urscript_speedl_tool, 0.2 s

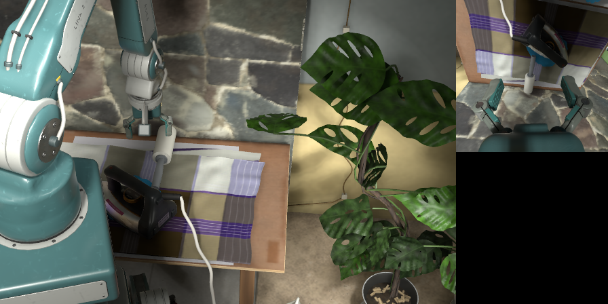R -159 1110 1173, 0 100 0, -99 0 -10, 70. Camera 1762, 1 70 71, 100 -1 0

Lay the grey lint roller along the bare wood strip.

speedl(in_tool([-0.109, -0.006, 0.108, -0.03, -0.03, 1.49]), a=5)
rq_move(1)
